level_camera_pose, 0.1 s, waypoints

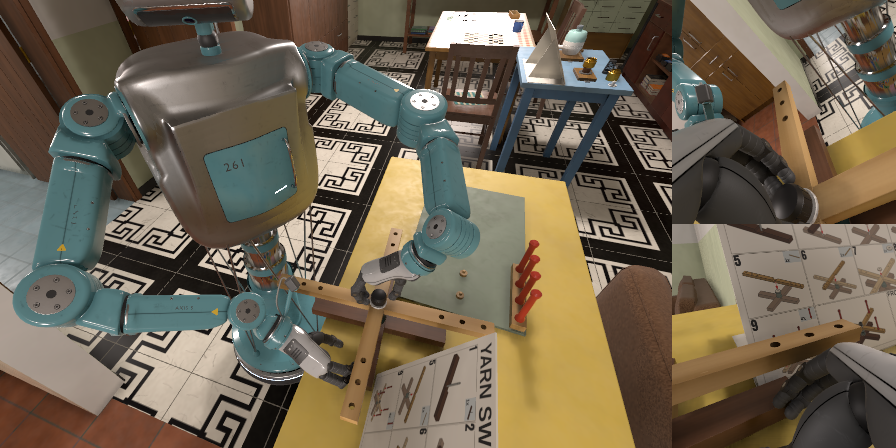R -10 648 291, 62 72 30, 45 -1 -89, 39, tips 15 20 124, 21 74 125, 4 74 125. L 67 572 382, 1 100 0, 100 -1 -2, 39, tips 16 -20 125, 21 -74 125, 4 -74 125. Base. Camera 678, -3 69 72, 100 4 0
R498662323562572530545499411039t500500500i500500500m500500500 L517643345501600500600499498039t500500500i500500500m500500500 B500500500

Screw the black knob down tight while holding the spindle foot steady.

R497663323562572531544500410038i499500500 L517643345500600500594500534039t500501500
